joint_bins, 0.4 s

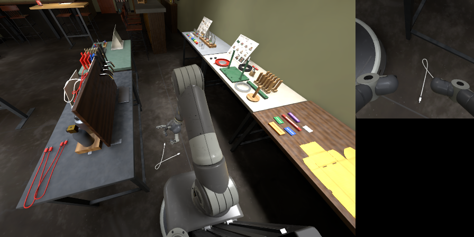R joints -8 47 -10 112 36 56 -85, 497 124 781, -20 46 -86, 89 44 4, 42, tips 0 -34 158, 30 125 156, 0 32 160, -30 125 157. Torso joints 744. Base. Camera 16 142 1608, 62 -12 -77, -19 -98 0

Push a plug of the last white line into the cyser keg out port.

128 128 128 128 128 128 128 71 128 128 128 128 128 128 128 128 128 128 128 128 100 128 128 128
